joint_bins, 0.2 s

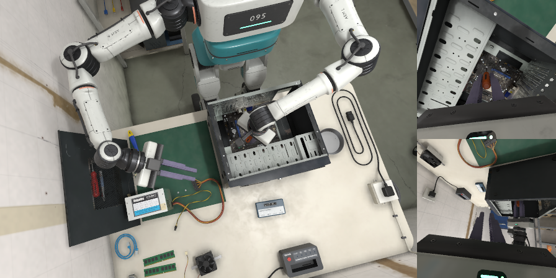R joints 80 77 -80 87 141 -60 -70, 531 -305 1019, 36 77 -53, -91 42 0, 16. L joints 100 -1 -113 81 -76 69 25, 433 -56 854, 0 0 -100, -80 -60 0, 20. Torso joints 346. Base. Camera 609 -260 1802, -22 5 -97, 25 97 -1

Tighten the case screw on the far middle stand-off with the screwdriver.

128 128 128 128 128 128 128 31 131 126 124 127 133 125 213 0 128 128 128 128
